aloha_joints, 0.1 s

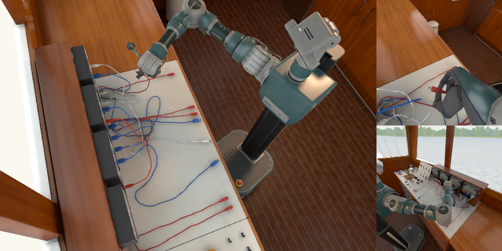R joints 129 80 -129 105 -103 110 11, 411 -502 972, 38 -29 -88, -90 -32 -28, 2, tips 18 34 106, 19 57 108, 6 45 63, -10 43 56, -22 42 51. Torso joints 645. Base. Camera 811 170 1985, -35 -30 -89, -76 65 8
[2.245, 1.403, -2.254, 1.832, -1.802, 1.926, 0.186, 0.02, 0.018, 0.034, 0.106, 0.019, 0.057, 0.108, 0.006, 0.045, 0.063, -0.010, 0.043, 0.056, -0.022, 0.042, 0.051, 0.645, 0.000, 0.000, 0.000]

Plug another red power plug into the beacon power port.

[2.230, 1.367, -2.243, 1.833, -1.957, 1.833, -0.195, 0.00, 0.019, 0.045, 0.101, 0.021, 0.046, 0.102, 0.006, 0.044, 0.063, -0.011, 0.042, 0.056, -0.021, 0.041, 0.052, 0.646, 0.000, 0.000, 0.000]
